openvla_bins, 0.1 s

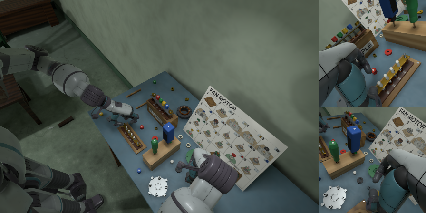R 116 256 810, -27 67 69, 32 -61 72, 8, tips 24 38 133, 26 78 136, 9 54 92. L -178 92 1107, 7 68 73, -98 20 -9, 21, tips 24 -29 134, 25 -87 135, 8 -54 93. Base. Camera 999, -2 -62 -79

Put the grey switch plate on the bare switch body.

128 128 128 128 128 128 16 128 128 128 128 128 128 128 128 128 125 123 132 130 138 140 47 128 128 128 128 128 128 128 128 128 128 128 128
